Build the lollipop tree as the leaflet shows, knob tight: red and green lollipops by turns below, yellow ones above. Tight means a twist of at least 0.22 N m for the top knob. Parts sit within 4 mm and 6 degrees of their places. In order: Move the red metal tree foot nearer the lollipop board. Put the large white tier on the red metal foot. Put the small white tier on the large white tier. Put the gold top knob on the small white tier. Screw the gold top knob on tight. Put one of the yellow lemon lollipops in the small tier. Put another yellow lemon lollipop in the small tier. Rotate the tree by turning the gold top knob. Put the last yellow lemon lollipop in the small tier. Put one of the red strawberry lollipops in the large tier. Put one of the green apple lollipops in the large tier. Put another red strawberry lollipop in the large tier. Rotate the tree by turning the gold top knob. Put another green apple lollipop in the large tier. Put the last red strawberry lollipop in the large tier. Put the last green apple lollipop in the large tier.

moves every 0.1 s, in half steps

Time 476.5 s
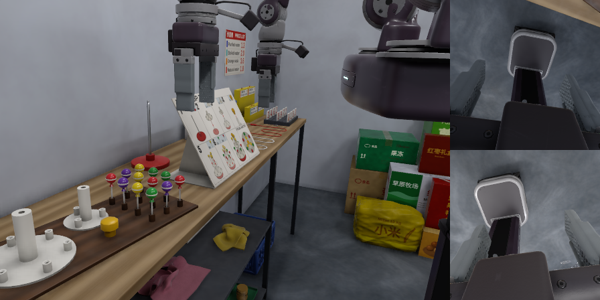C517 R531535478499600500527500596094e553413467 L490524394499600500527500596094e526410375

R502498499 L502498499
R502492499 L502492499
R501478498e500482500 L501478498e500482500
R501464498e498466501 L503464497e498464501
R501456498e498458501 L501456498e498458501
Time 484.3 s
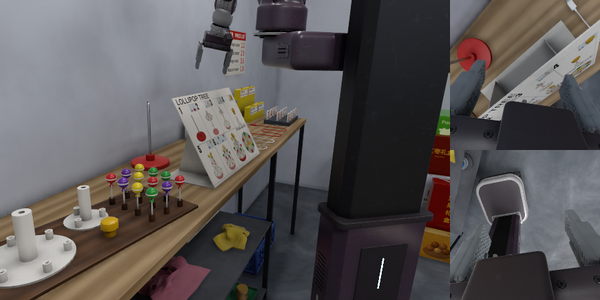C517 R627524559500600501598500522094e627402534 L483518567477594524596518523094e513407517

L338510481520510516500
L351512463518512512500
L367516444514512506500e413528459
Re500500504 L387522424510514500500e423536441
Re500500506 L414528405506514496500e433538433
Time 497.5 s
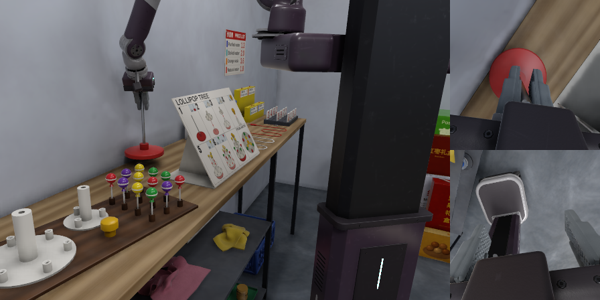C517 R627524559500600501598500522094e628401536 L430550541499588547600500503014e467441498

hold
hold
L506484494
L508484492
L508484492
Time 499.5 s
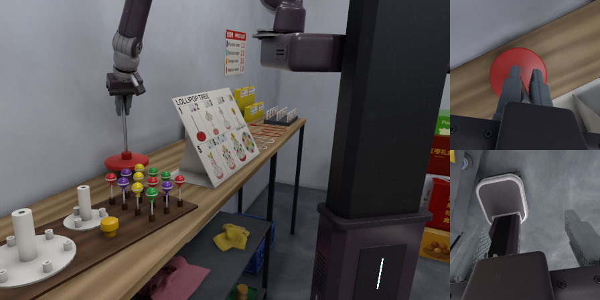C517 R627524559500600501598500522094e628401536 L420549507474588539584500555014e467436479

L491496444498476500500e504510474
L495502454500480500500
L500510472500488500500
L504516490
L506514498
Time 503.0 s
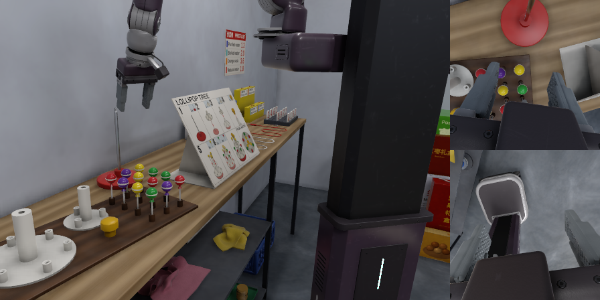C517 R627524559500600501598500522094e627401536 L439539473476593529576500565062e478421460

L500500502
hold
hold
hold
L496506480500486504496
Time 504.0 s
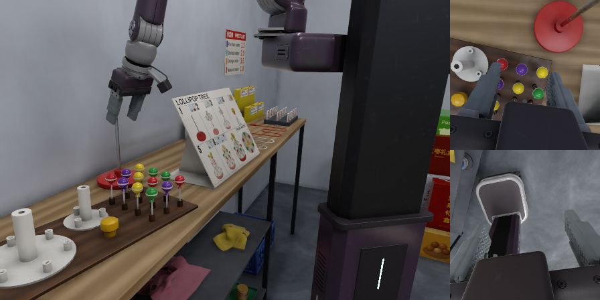C517 R627524559500600501598500522094e627401536 L434546459462591518549503587058e480428455

L487520442500464506500
L485520442498464508500
Re500500502 L487520442498462508500e524536492
Re500498502 L487520442500462506500e522536492
L487520442500464506500
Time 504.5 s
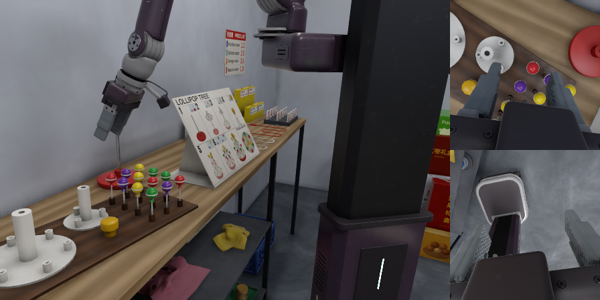C517 R627524559500600501598500522094e627401536 L430552443453588504517504599058e484437450

L487520442498464506500
L487518442498462506500
L487518442498462506500
L487520440498462508500
Re500500502 L489520442498464508500e520550500
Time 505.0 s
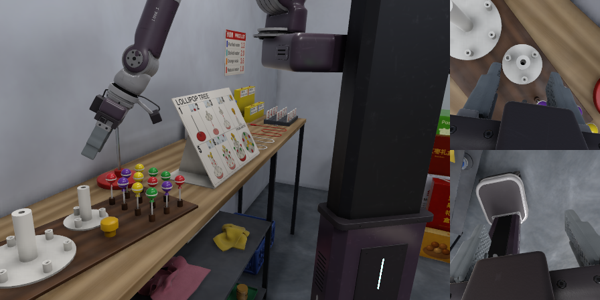C517 R627524559500600501598500522094e627401536 L426558427450585486481505598058e488449449

Re500498502 L491516448498468506500e518546502
Re500498502 L493514456500472504500e518544502
L493514456500472506500e494526492
Re500498504 L491514448498468506500e464512477
L493520442498464506500e454510471
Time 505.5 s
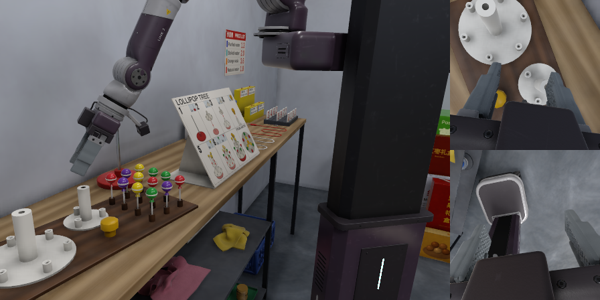C517 R627524559500600501598500522094e627401537 L423563413452583472454503589058e487457446

L493522442498462506500e456514473
L493520442498464506500
L495518448500468506500
L497512460500474504500
L498504478498484502500
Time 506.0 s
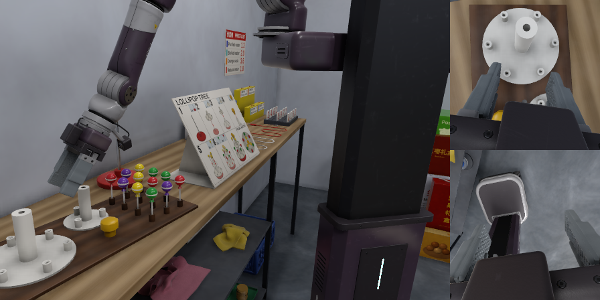C517 R627524558500600501598500522094e627401537 L421569400458581459430500572058e478462440

hold
hold
hold
hold
hold
L500498502
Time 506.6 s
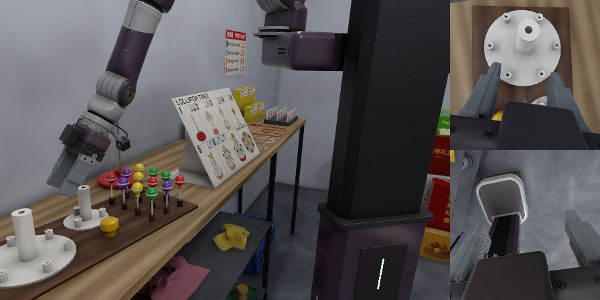C517 R627524559500600501598500522094e627401537 L421569400459581458429501571058e477463440

hold
hold
L490512486492500510500
L478526472484500518500
L473534466478502524500
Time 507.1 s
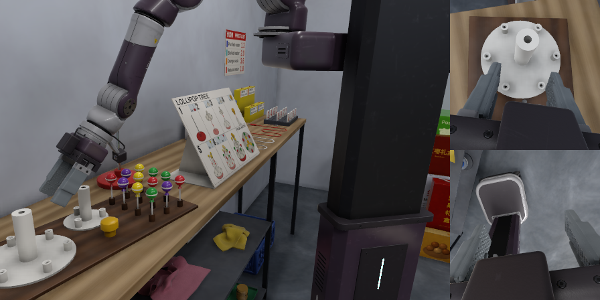C517 R627524559500600501598500522094e627401537 L417573396452573452429500571058e478470440

L467536461476502526500
L467536461478500526500
L469534463480500522500
L471532465486500514500
Re500500498 L471528467494500508500e494562488
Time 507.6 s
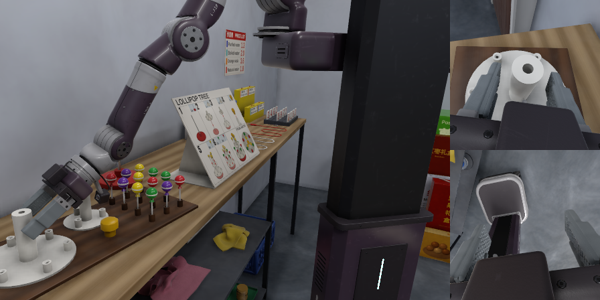C517 R627524559500600501598500522094e627401537 L407583386441555441430500571058e480495440

Re502500498 L472524472e492552486
L478522476
L488512486
hold
hold
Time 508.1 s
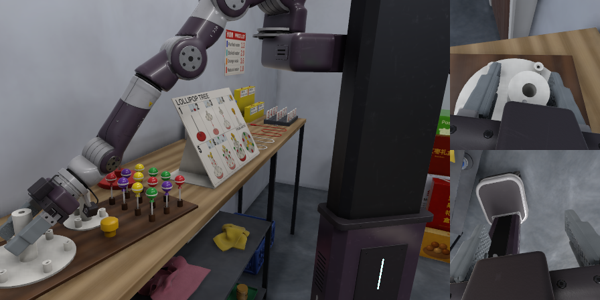C517 R627524558500600501598500522094e628401537 L403587381440555441430500571058e479505438

L502496500500500500460
L502496500500500500460
L500498500500500500460
hold
L502494500
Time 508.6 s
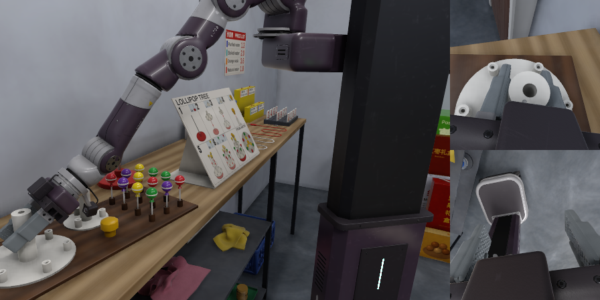C517 R627524559500600501598500522094e627401537 L403587381440555441430500571035e479505438

L502472500
L502446502
L502426510500504500500
L504418526500508500500
L505422554500516502500
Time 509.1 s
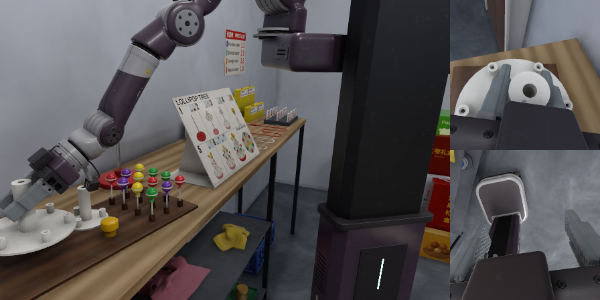C517 R627524558500600501598500522094e628401537 L404571386437555444433500575035e478488438

L505432580500526500500
L502440594500530500500
L504444596500530500500
L504444598500530502500
L504444598500532502500
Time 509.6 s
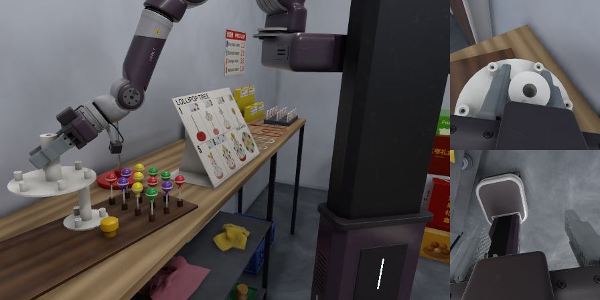C517 R627524559500600501598500522094e627401537 L405555412425554463456500590035e482467446

L506444598500532500500
L506444600500532500500
Re500502500 L506444600500532500500e510440528
Re500500498 L506444600502532500500e502436524
Re498500498 L506442598502532502500e506440526
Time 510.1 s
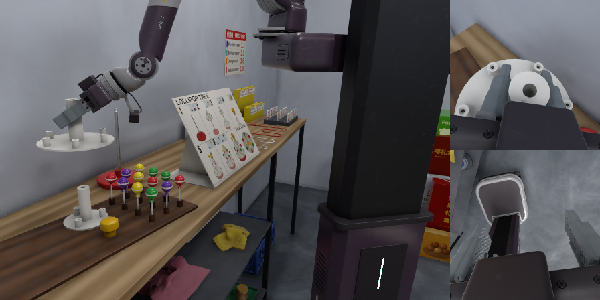C517 R627524559500600501598500522094e627401537 L407542436418555484481500598035e486449454

L506442598500532502500
L508444600500532500500
L510446602502532500500
L510454604502534502500
L510468604500534502500
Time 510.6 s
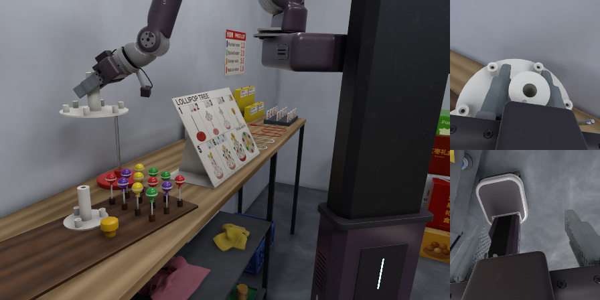C517 R627524559500600501598500522094e627401537 L409528464417554508510500600035e490436463

L510482604500534500500
L512494604502534500500
L512500596502530500500
L513502584500526500500
L511506568500516500500
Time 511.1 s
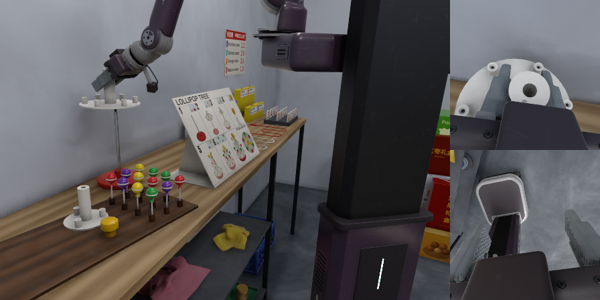C517 R627524559500600501598500522094e627401537 L412527493423555532538500592035e490434471

L509508548
L506504524
L504500506500502500500
hold
hold
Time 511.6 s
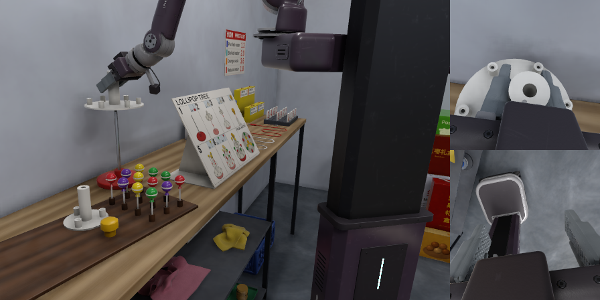C517 R627524559500600501598500522094e627401537 L413529498423555533540500592035e489436474

hold
hold
L504500500
L504506500502500498500
L504510500
L502510498
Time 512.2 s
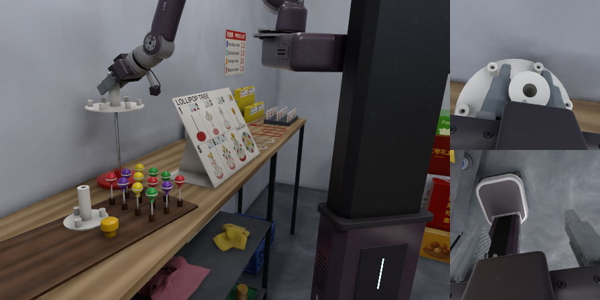C517 R627524559500600501598500522094e627401537 L413530498424555534540499592035e489437474

L502514498
L502512498
L504506498
hold
hold
hold
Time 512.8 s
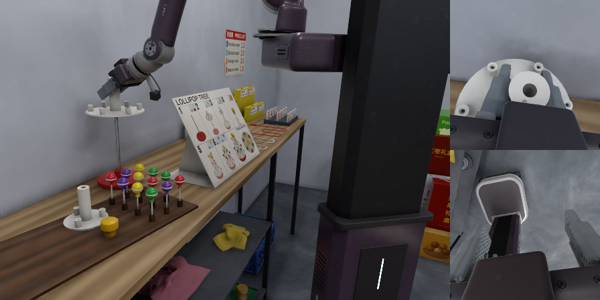C517 R627524559500600501598500522094e627401537 L413533498424555534540499592035e487439474

hold
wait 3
L504514498
L504532498
L504550498
L504564498
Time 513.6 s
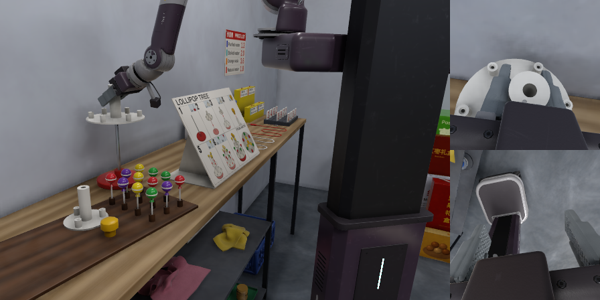C517 R627524559500600501598500522094e627401537 L413540498424555534540499592035e485445474

L504572498
L504572498
L504574498
L504574498
L504574498
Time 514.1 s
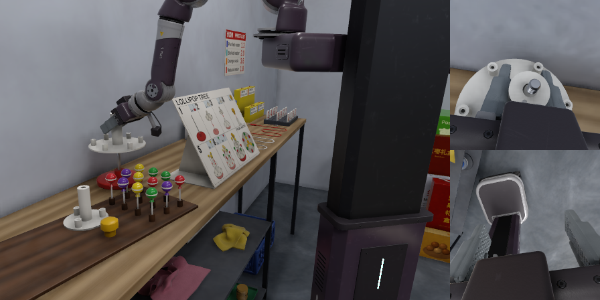C517 R627524559500600501598500522094e627401537 L413559498424555534540499592035e480465475

L504572498
L504562498
L506550498
L504538498
L504528498
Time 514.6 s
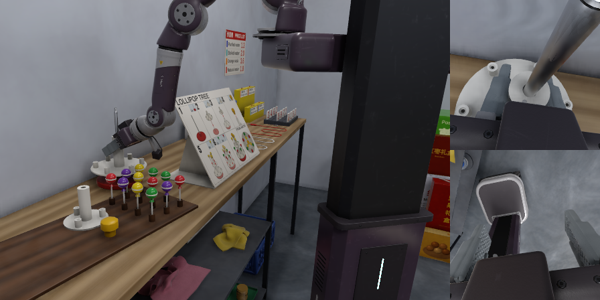C517 R627524559500600501598500522094e627401537 L413577498424555534540499592035e479481475

L504514498
hold
hold
hold
L504504498500500498523
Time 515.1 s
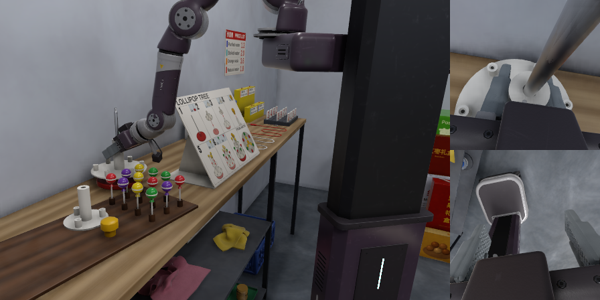C517 R627524559500600501598500522094e627401537 L413579498423555534540499592035e479482475

hold
L502500498
hold
L506496496
Re500502500 L522484490e514486494
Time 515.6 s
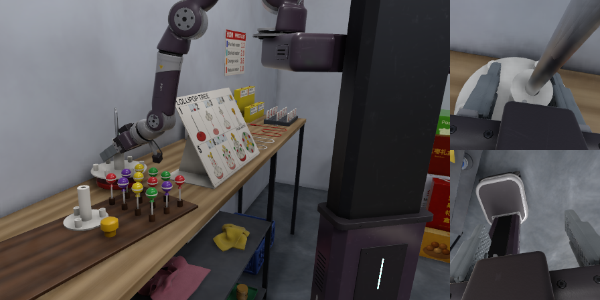C517 R627524559500600501598500522094e627401537 L413580497424555534540499592058e479482475

Re500500492 L538470483
L548456475
Re500500500 L551444467500496502500e508438482
Re502498502 L531428457500490502500e500426480
Re500500500 L507418446500486500500e496418476
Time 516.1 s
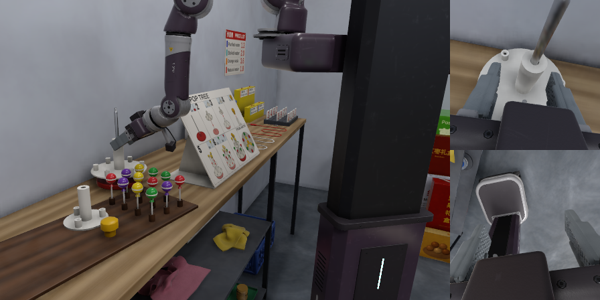C517 R627524559500600501598500522094e627401536 L424569491423555532538499593058e482467471

Re500500496 L495414444500484500500e496416474
L491416446500484502500
L493432454500486502500
L495450466500490500500
L496472482
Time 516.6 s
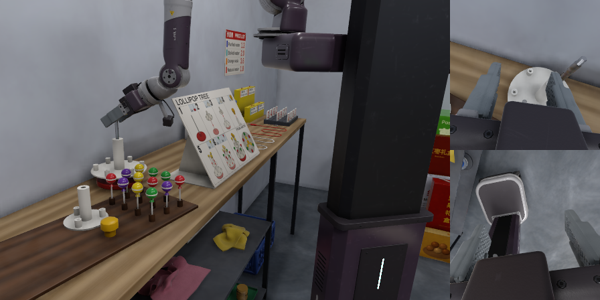C517 R627524559500600501598500522094e627401536 L422548476419555521524499597058e484449465

hold
hold
hold
L502498500
hold
L502500496500498500500
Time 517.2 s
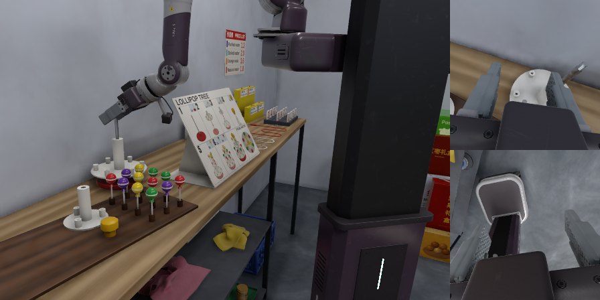C517 R627524559500600501598500522094e627401536 L422547476419555520524499597058e484448465

L494506486496498496500
L483518470490496490500
L475534448482492480500
L469546427478490472500e466506481
L470552411477490464500e454508473
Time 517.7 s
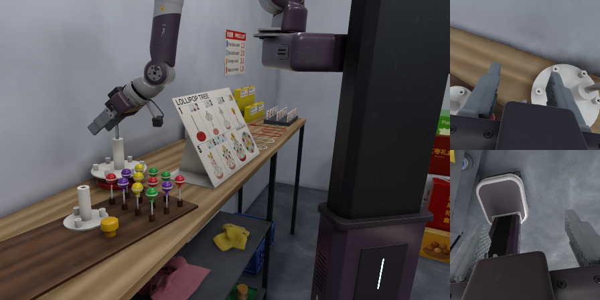C517 R627524559500600501598500522094e627401536 L416554465427568509519508598058e479449462

L478554400477488456500e455510469
Re500500498 L488552396479488452500e461518465
Re500500502 L502546402485490448500e465524463
L515538412493492448500e465524461
Re500500502 L525530426499494450500e473528460
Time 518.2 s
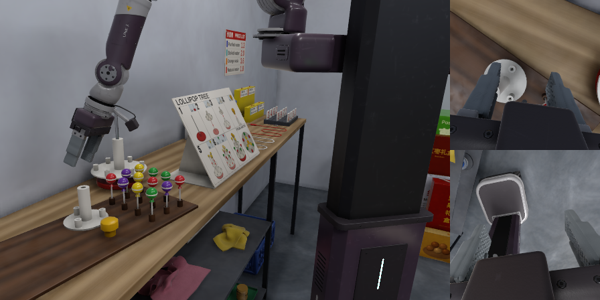C517 R627524559500600501598500522094e627401536 L413569439464593491517516597058e467455452

Re500498502 L529520438507496454500e483534460
L529510454509496460500e485528466
L529504470511498468500
L524500482510500478500
L514498490506500486500
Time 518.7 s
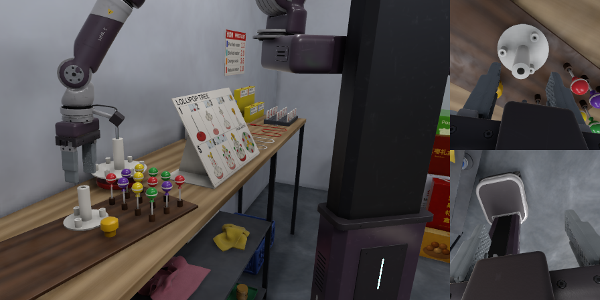C517 R627524558500600501598500522094e628401535 L420572428497600499518501598058e464462443

hold
L502498500
hold
hold
hold
hold
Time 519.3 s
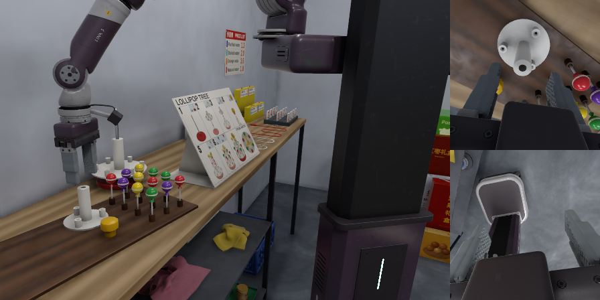C517 R627524559500600501598500522094e627401535 L421573427500600500518500598058e464463443

Re500496510 L502516496
L502534494
L502542496
L502544498
L502542498
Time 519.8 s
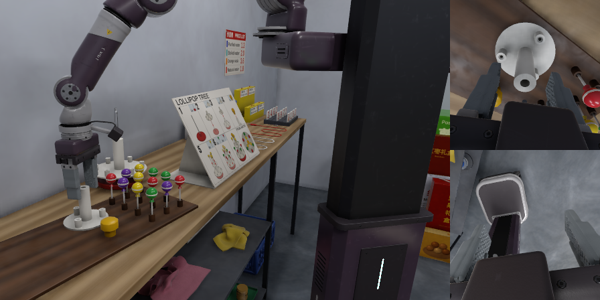C517 R627524559500600501598500522094e627401537 L421582426501600500518500598058e464472442

L502534500
L502518500
L502504500
hold
L502498500500500500460
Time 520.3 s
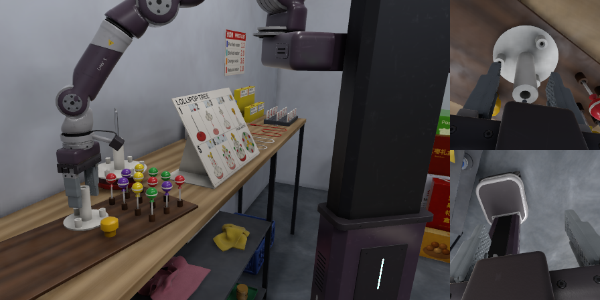C517 R627524559500600501598500522094e628401537 L421587426500600500518500598056e464477442

L500498500500500500460
L500498500500500500460
hold
hold
hold
L504494500
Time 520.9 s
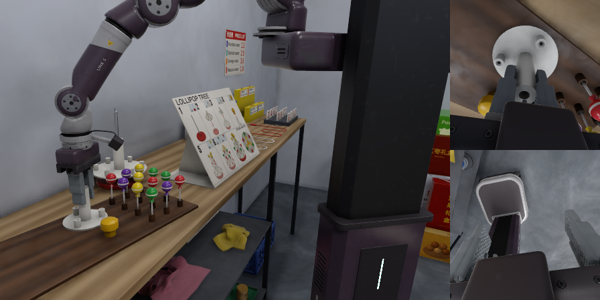C517 R627524559500600501598500522094e628401537 L421587426500600500518500598024e464478442

L504476500
L502454502500502500500
L502430506
L502414514502502500500
L501410532502504500500
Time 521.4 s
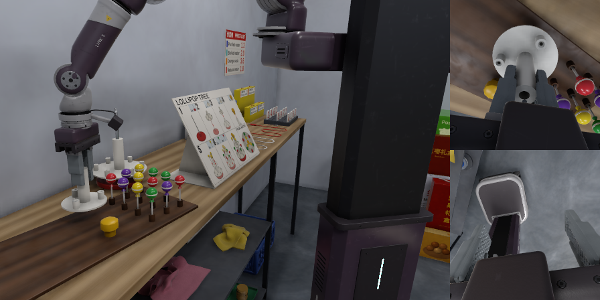C517 R627524559500600501598500522094e628401537 L421573428499600500519500598024e464463443

L501412550500506498500
L501416560500506498500
L501418562502506498500
L501418562502506498500
L501418562500506498500
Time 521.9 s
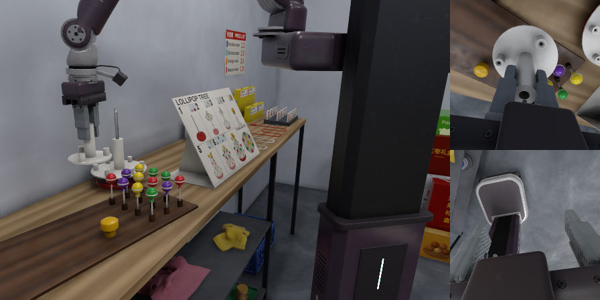C517 R627524559500600501598500522094e627401537 L421552441500600500524500597024e466441453

L501418564500506498500
L501422564502506500500
L501432562502506500500
L501444560
L501462560500502498500
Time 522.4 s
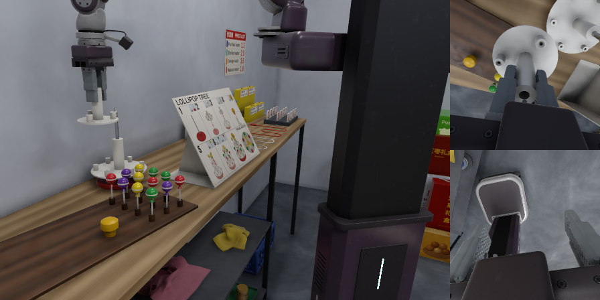C517 R627524559500600501598500522094e627401537 L421531460499600500529500596024e471426464

L501474560500504498500
L499482554
L501488544
L504492524
hold
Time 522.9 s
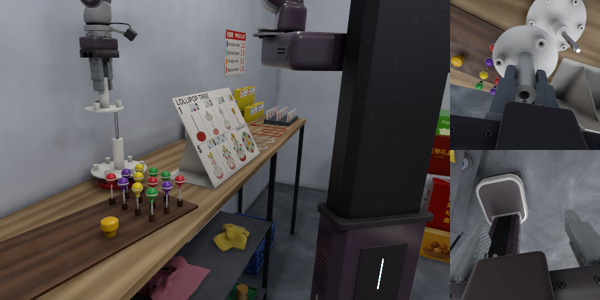C517 R627524559500600501598500522094e627401537 L420527473500600499531500595024e472424471

hold
L502498498
L502498502
L504498518
L503496536
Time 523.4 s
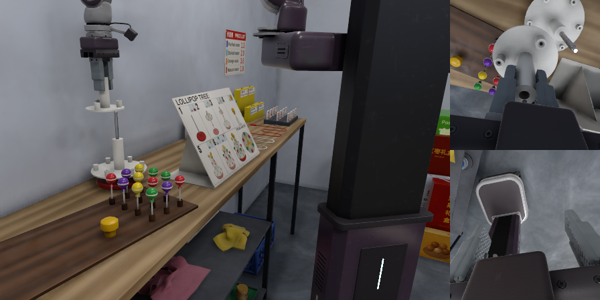C517 R627524559500600501598500522094e627401537 L420528475500600500531500595024e472424472

L503496554
L503498564502502502500
L503500558
L501500548
L501502536
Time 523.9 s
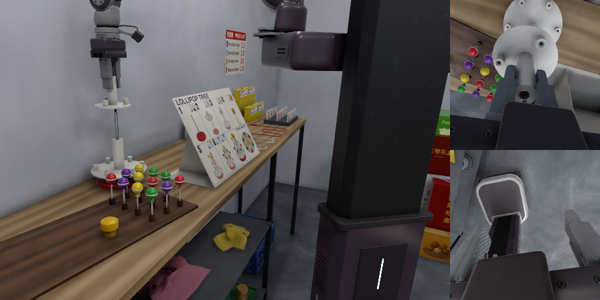C517 R627524559500600501598500522094e627401537 L420528490500600500532500595024e472425480

L504504524
L504508512
L504512502
L502514498
L502512498
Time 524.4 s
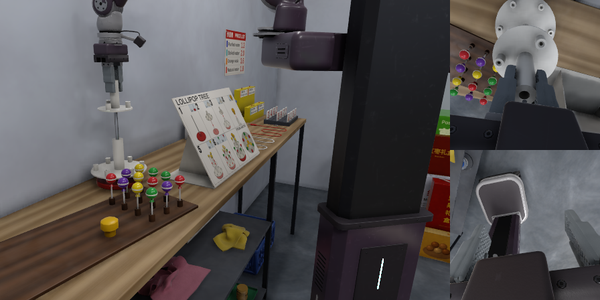C517 R627524559500600501598500522094e627401537 L420531494500600500532500595024e471427483

L504506498
hold
hold
L502514498
L502534498
